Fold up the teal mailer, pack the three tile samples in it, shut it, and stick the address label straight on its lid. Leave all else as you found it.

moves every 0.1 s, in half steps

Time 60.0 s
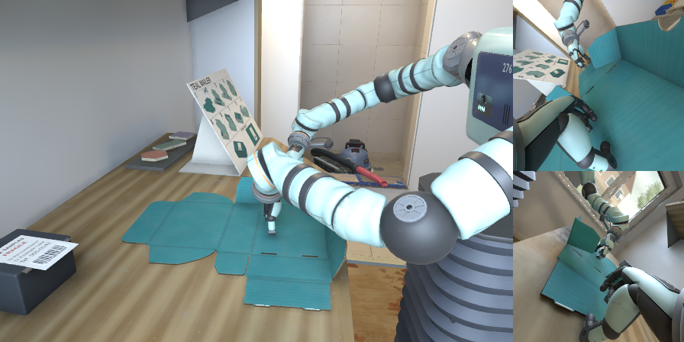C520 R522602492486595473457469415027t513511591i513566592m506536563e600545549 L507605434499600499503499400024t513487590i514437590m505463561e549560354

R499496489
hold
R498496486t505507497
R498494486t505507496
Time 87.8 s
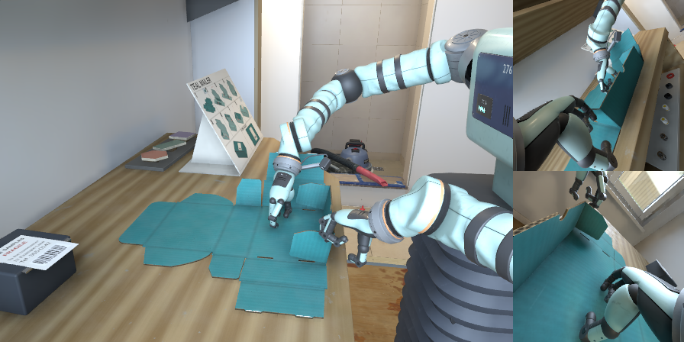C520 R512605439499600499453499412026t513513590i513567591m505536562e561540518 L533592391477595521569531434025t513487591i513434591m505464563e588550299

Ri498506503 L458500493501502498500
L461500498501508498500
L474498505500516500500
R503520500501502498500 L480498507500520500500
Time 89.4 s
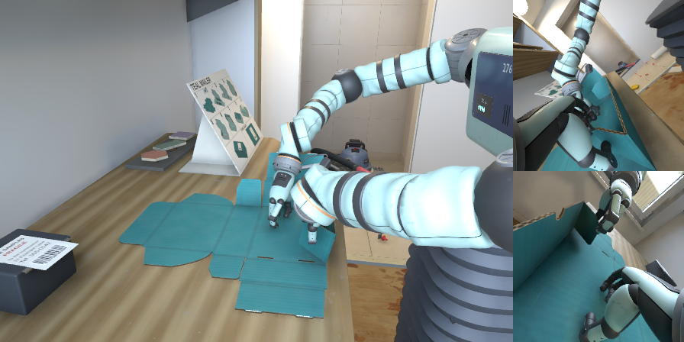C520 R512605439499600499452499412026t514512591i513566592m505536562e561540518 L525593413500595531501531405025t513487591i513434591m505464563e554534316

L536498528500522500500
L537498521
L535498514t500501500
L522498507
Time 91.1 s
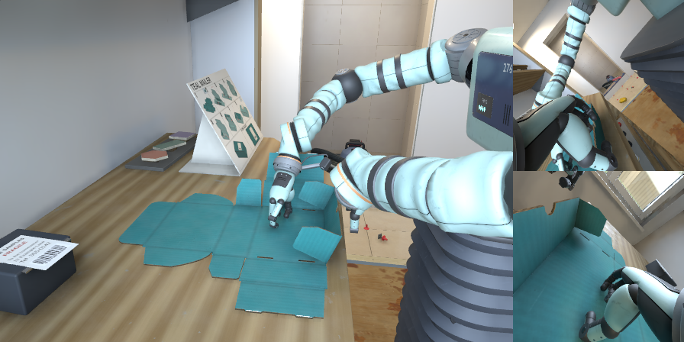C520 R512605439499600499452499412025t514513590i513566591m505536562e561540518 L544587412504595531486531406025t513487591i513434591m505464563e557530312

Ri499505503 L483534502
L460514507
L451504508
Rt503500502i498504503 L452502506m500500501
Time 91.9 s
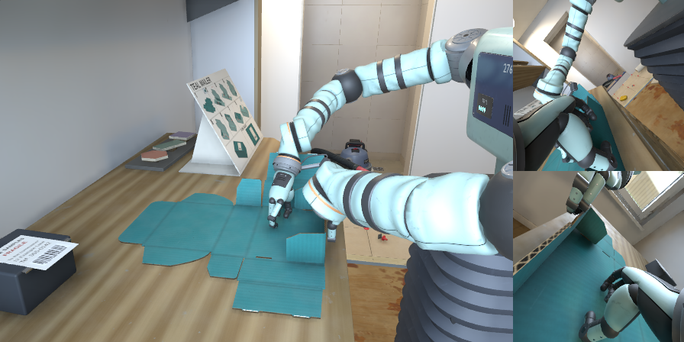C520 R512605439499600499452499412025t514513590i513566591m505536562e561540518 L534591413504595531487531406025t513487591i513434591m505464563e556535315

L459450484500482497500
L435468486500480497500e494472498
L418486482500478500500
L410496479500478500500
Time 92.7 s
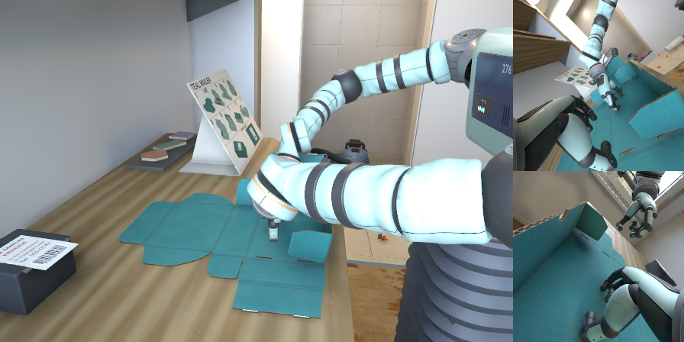C520 R512605439499600499452499412025t514513591i513566591m505536562e561540518 L502586401496595531515531406025t513487591i513434591m505464563e554533316

L420530459499480502500
L427534464499482502500e489524524
L439542471499486502500e488528529
L450546479499488502500e491532531
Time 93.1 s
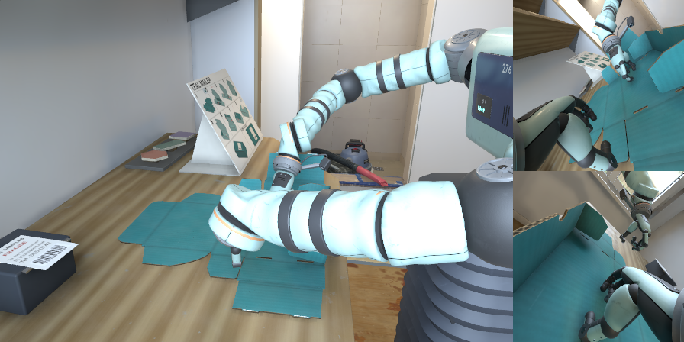C520 R512605439499600499452499412025t514513591i513566591m505536562e561540518 L487593394492595530526531409025t513487591i513434591m505464563e552539321

L467544487499490502500e494532528
L480538493499494502500e497524520
Rt501499501 L492522497
L498506499
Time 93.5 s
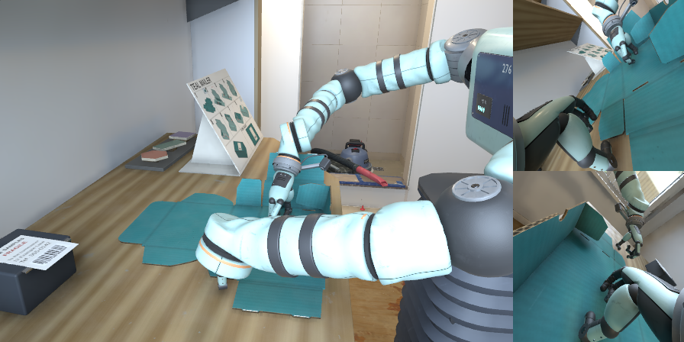C520 R512605439499600499452499412025t514513591i513566591m505536562e561540518 L481602391490595529531531410025t513487591i513434591m505464563e551544326

hold
hold
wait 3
L502498501
hold
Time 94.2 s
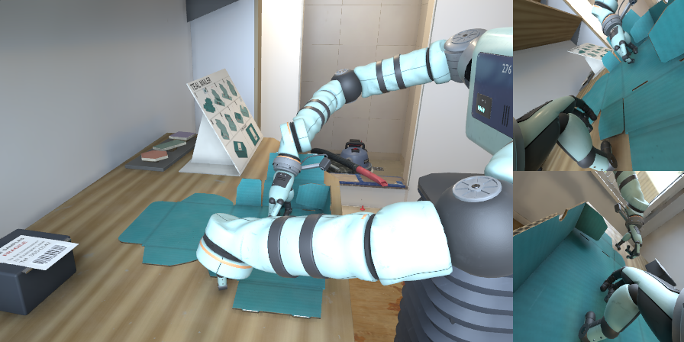C520 R512605439499600499452499412025t514513590i513566591m505536562e561540518 L481602391490595529531531410025t513487591i513434591m505464563e551544325

Ri499504502
hold
hold
Rt500499502 L498508503
L495516506500502500500
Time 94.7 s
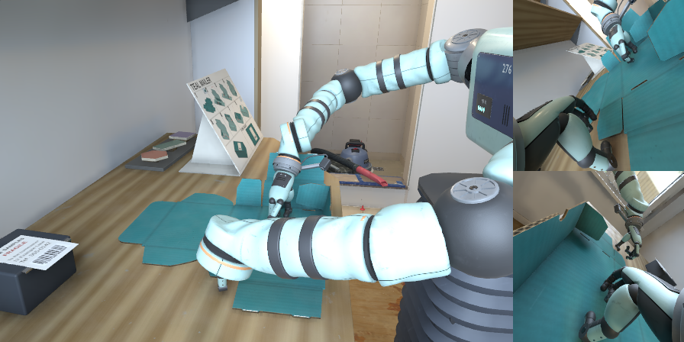C520 R512605439499600499452499412025t514513590i513566591m505536562e561540518 L480603392490595529531531410025t513487590i513434591m505464563e551545326

Ri499503503 L498512509
L501508511
L502508514
L502508514t501501501
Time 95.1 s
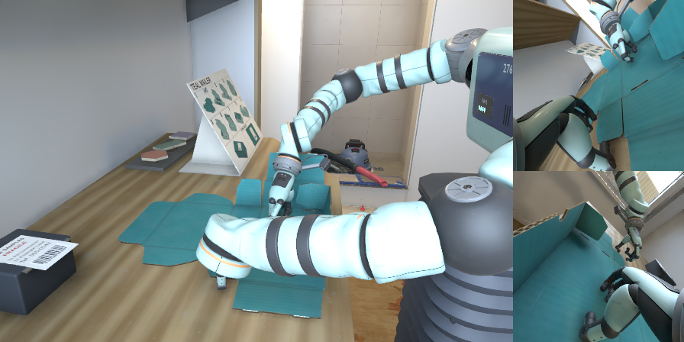C520 R512605439499600499452499412025t514513590i513566591m505536562e561540518 L480603393490595528530530410024t512486590i513434591m505464563e550545328

Lt502501501
L501506506
Lt503501501
Lt503501501
hold
L503508510t503501501
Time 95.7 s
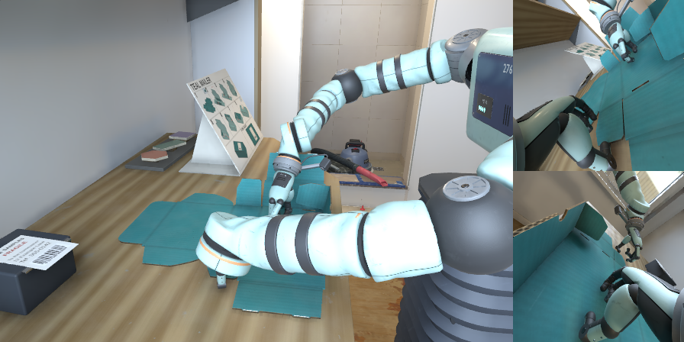C520 R512605439499600499452499412025t514513590i513566591m505536562e561540518 L480603394490595528530530410025t512487590i513434591m505464563e550545328

L503506512t504501501
L503504512
L503502512
Lt505499500
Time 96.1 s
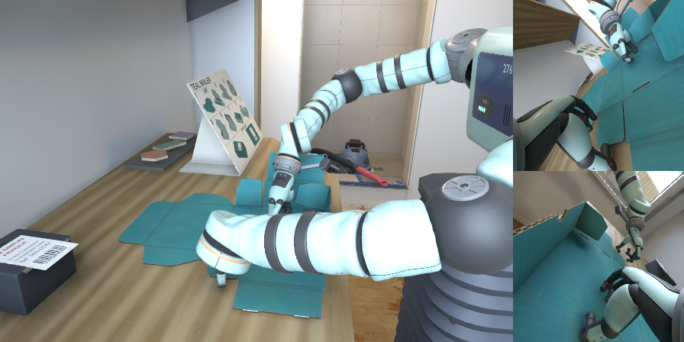C520 R512605439499600499452499412026t514512591i513565591m505536562e561540518 L480603395490595528530530409027t511489591i513434591m505464563e550545328

L503500510503500500500t506499500
Lt506498500
L503500510
Lt506497499
L504498511t507496499
hold
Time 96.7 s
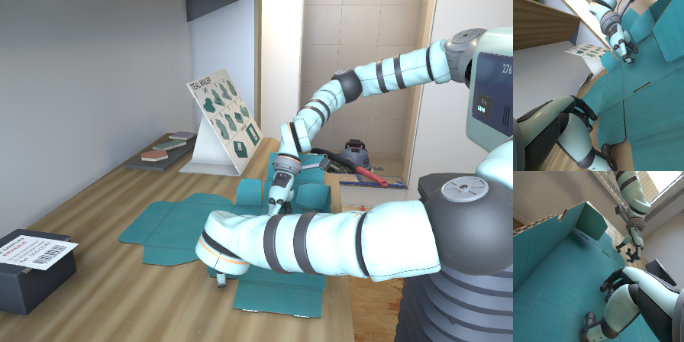C520 R512605439499600499452499412026t514512591i513565591m505536562e561540518 L480603395490595529530530410028t512489591i513434591m505464563e550545328

hold
Rt500500501 L504496511t507495498
Ri499505502 Lt508495498
Rt500501501 L504494511t508494498
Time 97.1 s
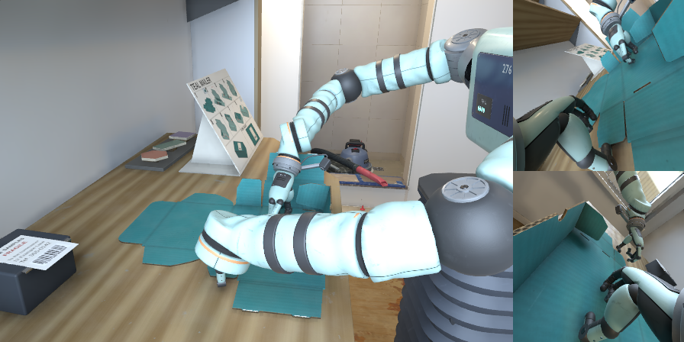C520 R512605439500600500452499412026t514512591i513565591m505536562e561539518 L480602394490595529530531410027t512489591i513434591m505464563e550545328

hold
L506494512t508494497
L505494514
L505494514
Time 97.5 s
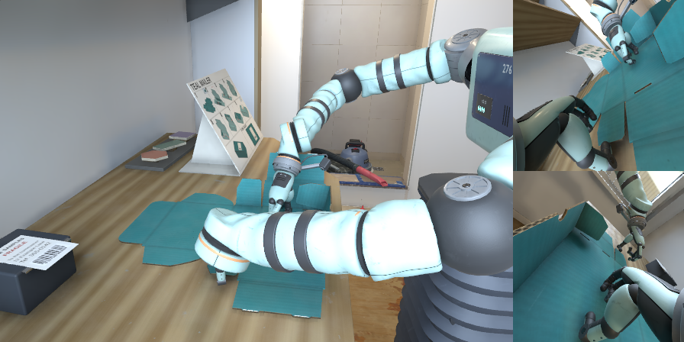C520 R512605439500600500452500412025t514513590i513566591m505536562e561539518 L480602394490595529530530410025t513487591i513434591m505464563e550544328

Ri499505503 L505494516t508495497
L505492516
L505490519t508496498
L505492519
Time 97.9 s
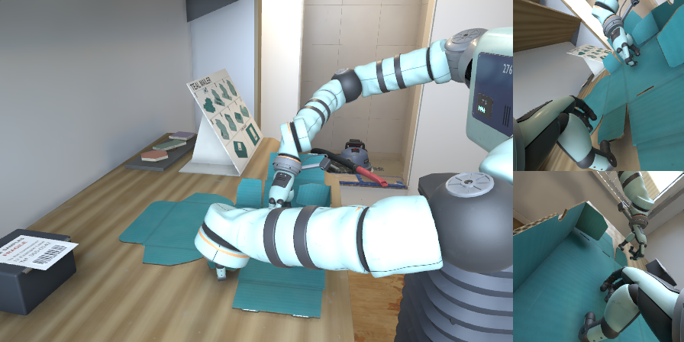C520 R512605439500600500452500412026t514512590i513565591m505536562e561539519 L480600394490595529530530410024t513486590i513434591m505464563e550543327

L507494518
L505496516t507497499
hold
Lt507498499
Rt499502501
Ri499506503
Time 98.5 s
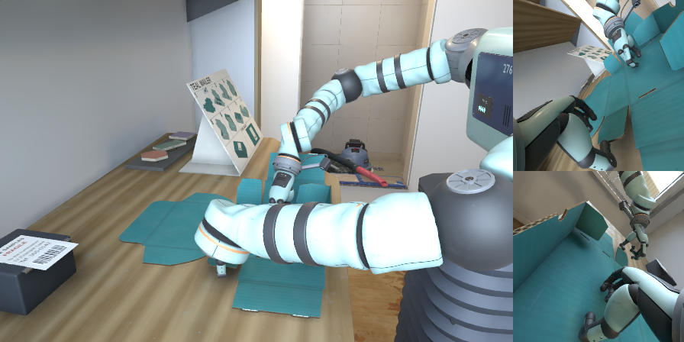C520 R512605439500600500452500412026t514512591i513565591m505536562e561539518 L480599395490595529530530409024t513486590i513434591m505464563e549542327

L505496519
L506490522
L506488525t506498499
L506490525
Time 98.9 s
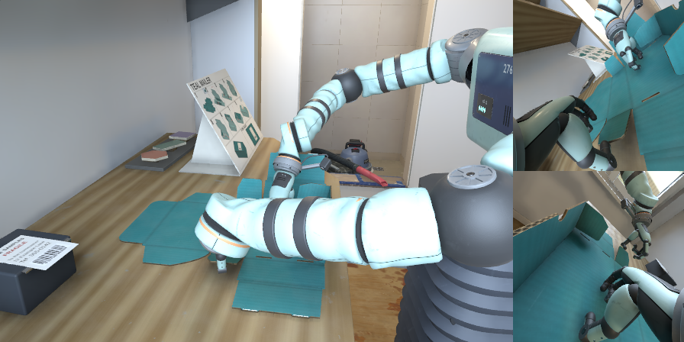C520 R512605439499600500452500412026t514512590i513565591m505536562e561539518 L480596396490595529530530410024t512486590i513434591m505464563e549541327

Rt500502501 L506490525
L508490526t506498500
Ri499507503 L508490526
L506492528
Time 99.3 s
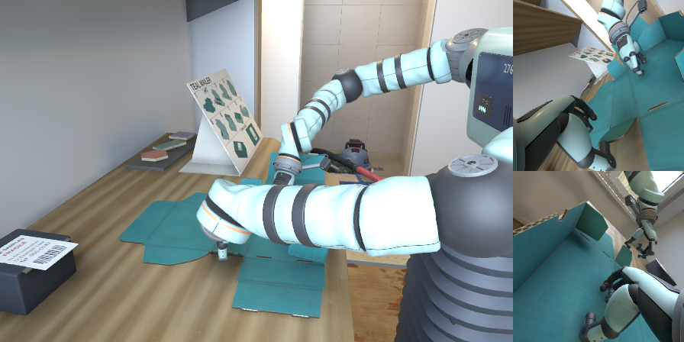C520 R512605439499600500452499412025t514513590i513565591m505536562e561540518 L481592398490595529530530409024t512486590i513434591m505464563e548539326

L506488532t506499500
L508486536t506499500e491486508
Rt501502501 L508490542e489488511
L509494545e489494514
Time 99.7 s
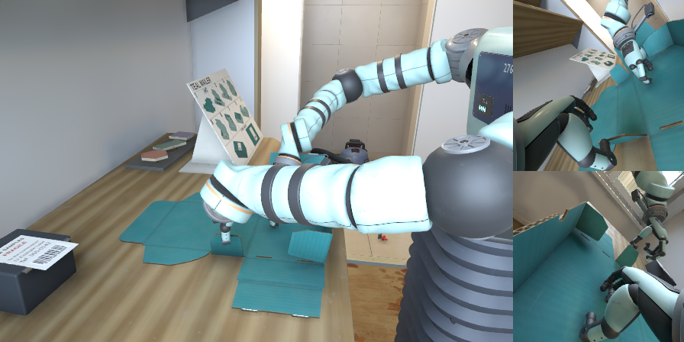C520 R512605439499600499452499412025t514513590i513566591m505536562e561540518 L482588405490595529530530410022t514484589i513434591m505464563e546535328

L510502543t504502501e489500517
L510508543e490502520
L510516540t502506502e491508521
L506518538502500501500t501506502e492512524
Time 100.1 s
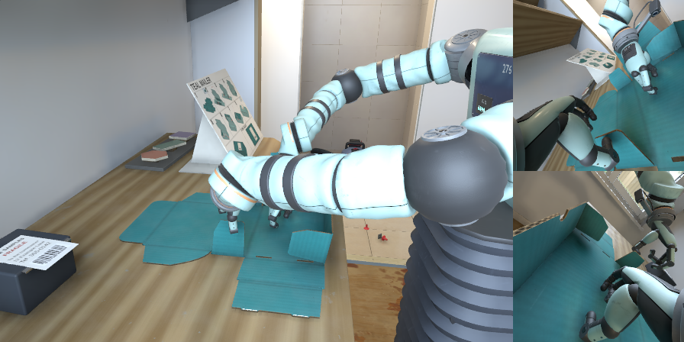C520 R512605439499600499452499412025t514514590i513566591m505536562e561540518 L484589414491595529530530410024t517485590i513434591m505464563e544534332

L506516535t500504501e492510524
Rt501500502 L506518532t499502500e495510524
L505520529t498501500e495514524
Ri499505504 L505522524t498500500e497514520
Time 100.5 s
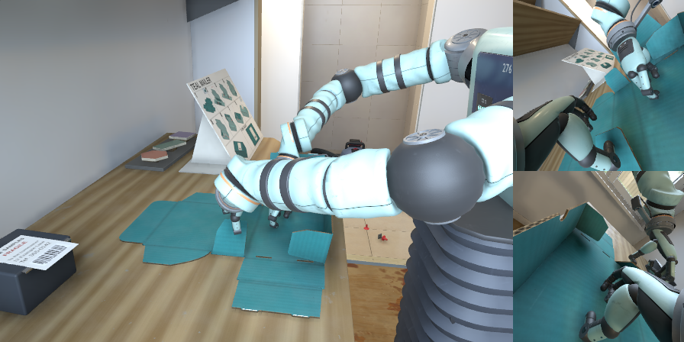C520 R512605439499600499452499412025t514514590i513566591m505536562e561540518 L485593421490595529530531410027t516489591i513434591m505464563e542536337

L503524520
L504524518t500499500
L503524515t500499500
L503524512t500498500
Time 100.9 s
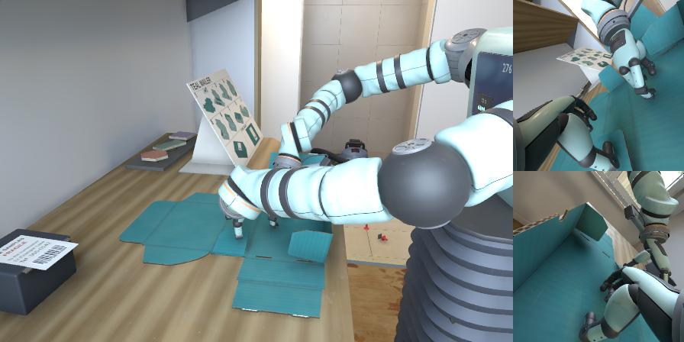C520 R512605439499600499452499412025t514513591i513566592m505536562e561540518 L486598425490595529530531410027t515488591i513434591m505464563e542540341

Ri499506503 L501516506
hold
hold
hold
Lt499499499
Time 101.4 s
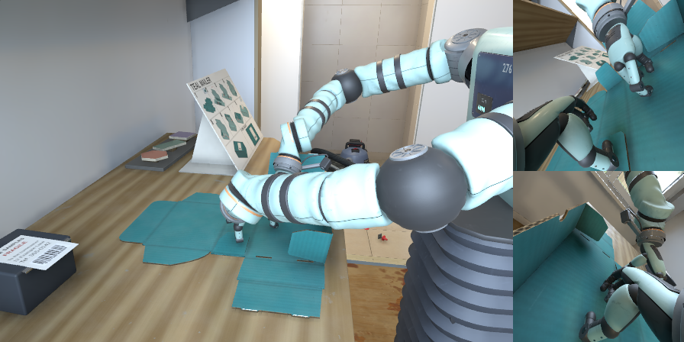C520 R512605439499600499452499412025t514513590i513566592m505536562e561540518 L486600426490595529530531410025t515487591i513434591m505464563e542542342

L498494496
L497466478t500500499
Rt501500502 L493436457
L494434440501502498500t500501500
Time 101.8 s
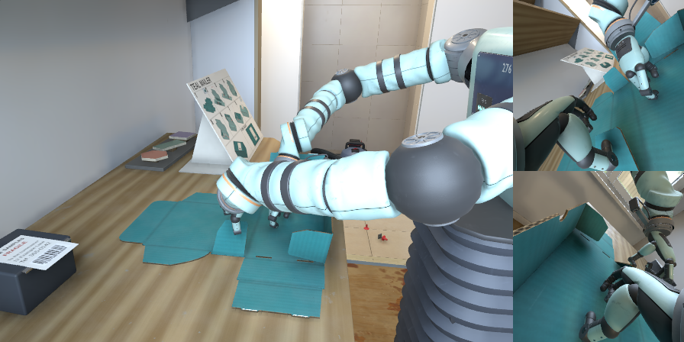C520 R512605439499600499452499412025t514513590i513566592m505536562e561540518 L485591420490595529530531410025t515487590i513434591m505464563e542537337

L496444429501504498500t499500501e516470447
L502462418500506500500e524480443
Rt501499501 L510480412500506500500e531494443
L518500411501508498500t499500500e537504445
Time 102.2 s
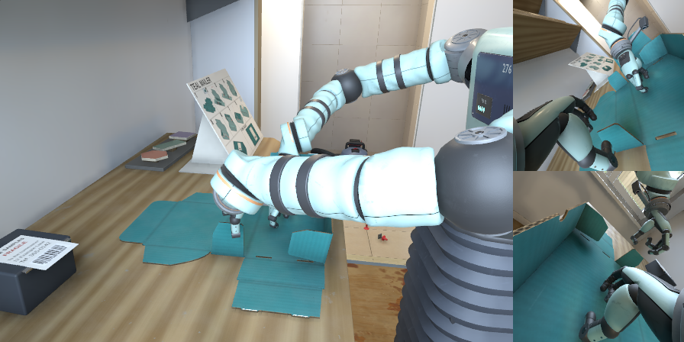C520 R512605439499600499452499412025t514513590i513566591m505536562e561540518 L486585404490595529527531409025t514487591i513434591m505464563e548532324

L527512410501508498500
L533522412500508497500
L536526414500508497500
L537530420500508500500e549526459
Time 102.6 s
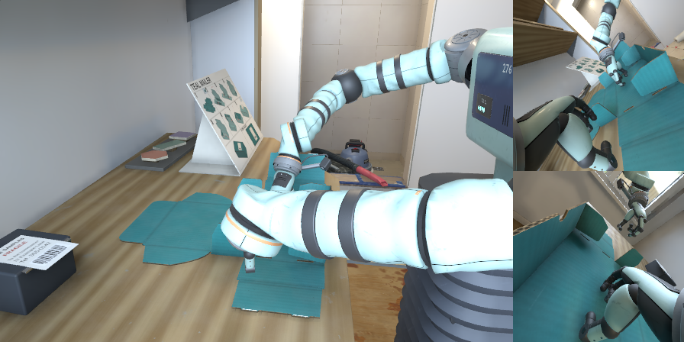C520 R512605439499600499452499412025t514513590i513566591m505536562e561540518 L494589383493595530521531407025t513487591i513434591m505464563e558534313

L537532425500508500500e550532465
Ri499506502 L538538438e546532473
L534542456501504498500
L524540473
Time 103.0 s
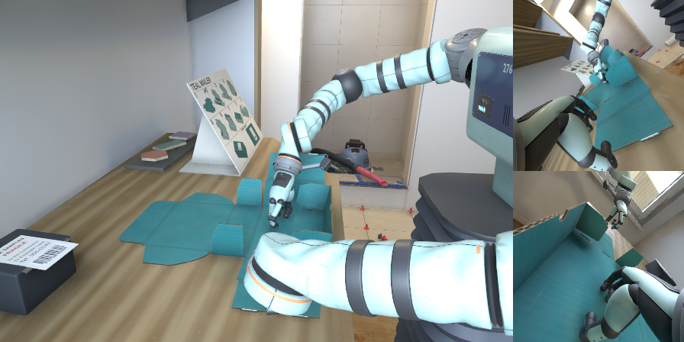C520 R512605439499600499452499412025t514513590i513566591m505536562e561540518 L502598370494595531518532407025t513487591i513434591m505464563e568541306

Rt501499502 L514534485498502499500
L505518494
hold
hold
hold
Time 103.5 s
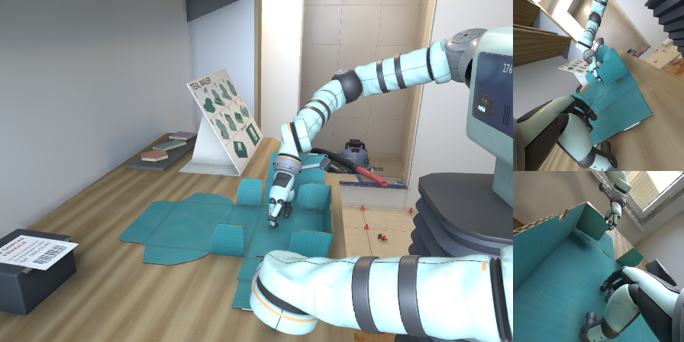C520 R512605439500600499452499412025t514513590i513566591m505536562e561540518 L504602369494595530517531406025t513487591i513434591m505464563e569543306

Ri499506503 L495510504
L491518508500502500500
L495512509
L500508510
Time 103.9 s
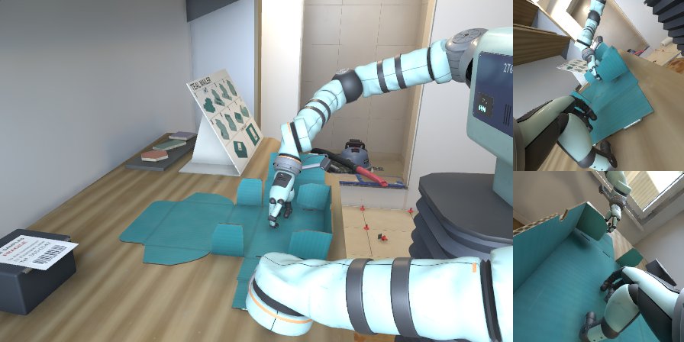C520 R512605439499600499452499412025t514513590i513566591m505536562e561540518 L503603370494595530517530406025t513486590i513434591m505464563e568545308

L500508513
L501506516
Ri499505503 L501506511t501501501
hold
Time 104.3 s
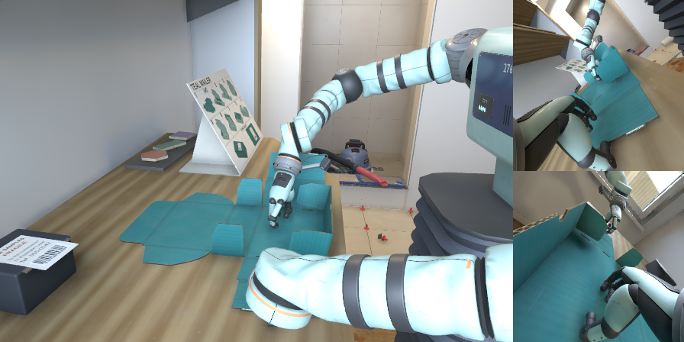C520 R512605439499600499452499412025t514513590i513566591m505536562e561540518 L503603372494595530516530406025t512486590i513434591m505464563e568545308

hold
L501506508t502501501
L502506514t502502501
L503504512t503501501
Rt501499502 L503502510
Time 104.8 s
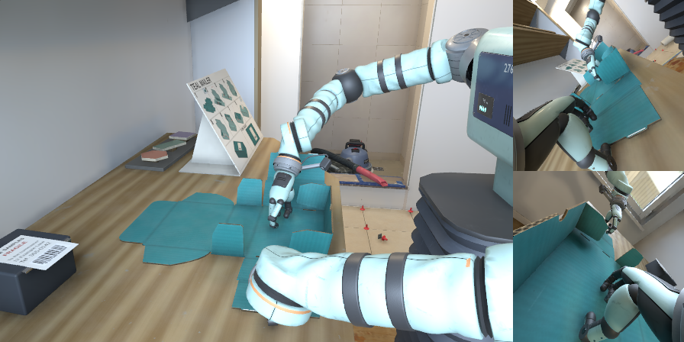C520 R512605439499600500452499412025t514513590i513565591m505536562e561540518 L503603373494595529516530406027t511489591i513434591m505464563e568545308

L501502508t504499500
L503500510
Ri499506504 Lt504498500
Lt504497499
L504500508
Ri499507503 L504498508t505496499
Lt505496499
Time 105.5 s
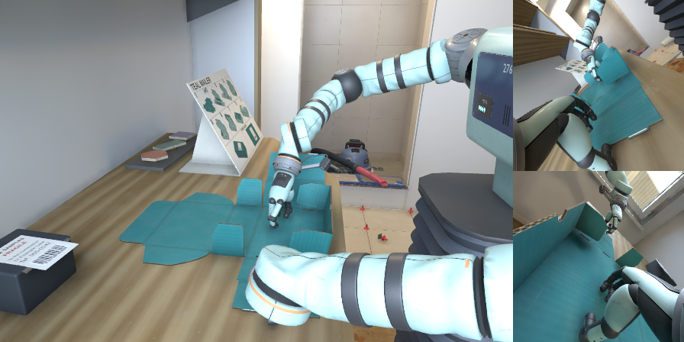C520 R512605439500600499452499412026t514512591i513565591m505536562e561540518 L503603373494595530516530406028t512489591i513434591m505464563e568545308

Ri499508503 L503496510t505495498
Rt501500502
L503496510t506494498
L503496510
Ri499509503 L503494512
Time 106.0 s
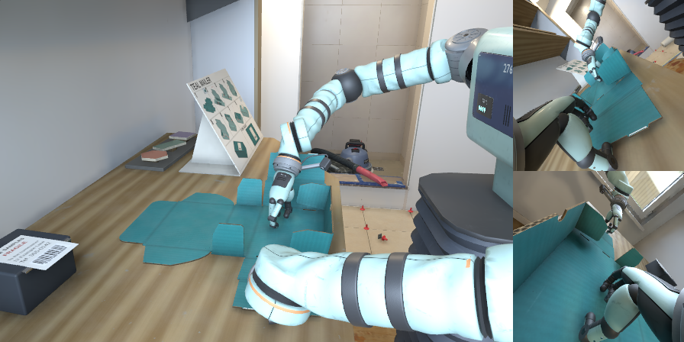C520 R512605439499600499452499412026t514512591i513565591m505536562e561539518 L503602373494595530516530406027t513488591i513434591m505464563e568544308

Rt501501502 L503494512t506494497
L503494512
L503494512
Rt501501501 L503492515
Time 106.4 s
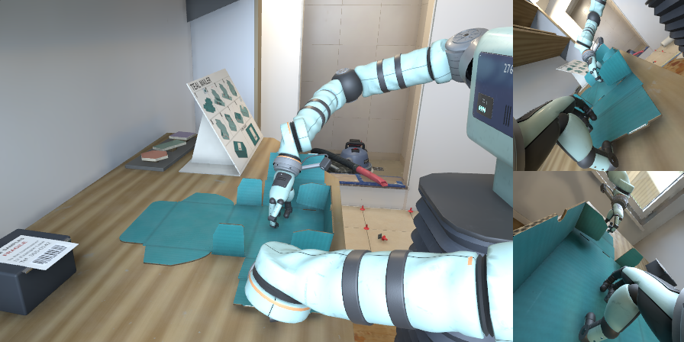C520 R512605439499600500452499412026t514512591i513565591m505536562e561539518 L503601372494595530516530406026t514487591i513434591m505464563e568544308

Ri499510502 L503492515t504495497
Rt502502501 L503492515
L503492515
Ri499509503 L504492518t503495497
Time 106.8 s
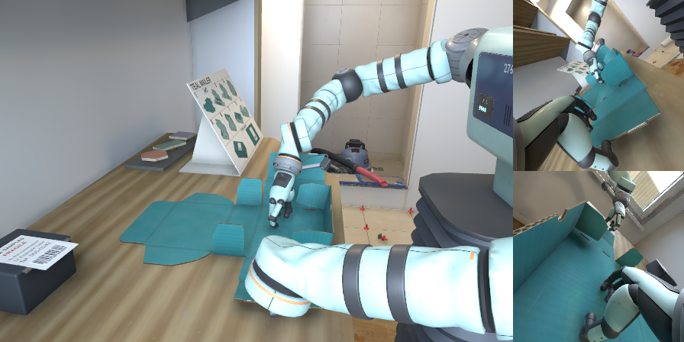C520 R512605439500600500452500412026t513513590i513566591m505536562e561539518 L503600373494595530516530406025t515487590i513434591m505464563e568543307

hold
L503498515
hold
Ri499508503 Lt503496498
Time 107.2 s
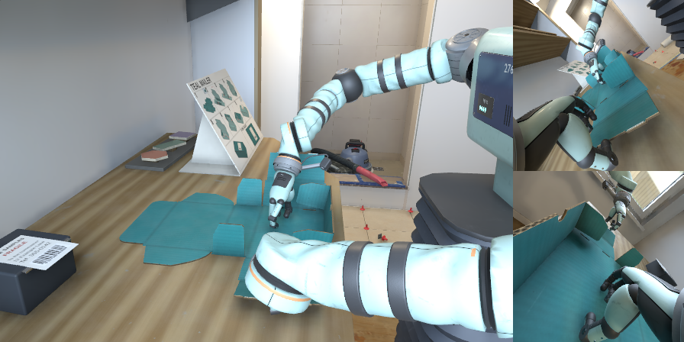C520 R512605439500600500452500412026t513512591i513566591m505536562e561539518 L503599373495595530516530406024t515486590i513434591m505464563e568542307

hold
L505496519
L509490522503496500500t504497499
Rt503502501 L507488523
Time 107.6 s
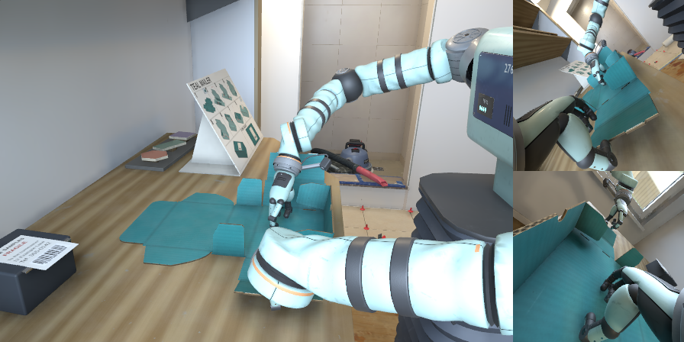C520 R512605439500600500452500412026t513512591i513566591m505536562e561539518 L503597374494595530517531406024t513486590i513434591m505464563e568541306

Rt503503501 L506490522501498498500
Ri499507503 L505490524
L505488526t505498499
L506488528
